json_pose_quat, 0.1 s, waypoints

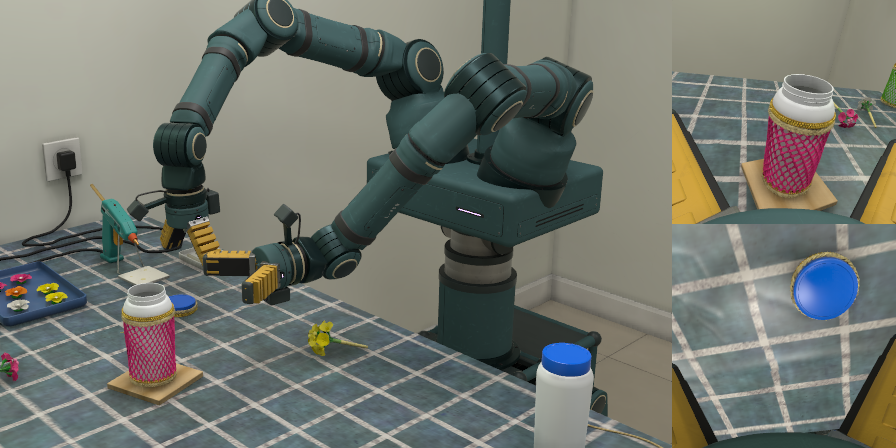R 669 -104 108, -4 2 -100, -4 -100 -1, 87. L 747 96 151, 99 -15 0, -15 -99 0, 87. Camera 1468 1133 671, -64 -70 -33, -74 68 -1
{"right": {"position": [0.669, -0.104, 0.108], "rotation": [0.007, -1.000, 0.018, 0.019], "gripper": 0.087}, "left": {"position": [0.747, 0.096, 0.151], "rotation": [0.055, 0.706, -0.054, 0.704], "gripper": 0.087}}

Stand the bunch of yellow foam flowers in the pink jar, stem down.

{"right": {"position": [0.651, -0.004, 0.127], "rotation": [0.017, -0.991, 0.115, 0.064], "gripper": 0.077}, "left": {"position": [0.684, 0.158, 0.187], "rotation": [0.056, 0.705, -0.054, 0.705]}}
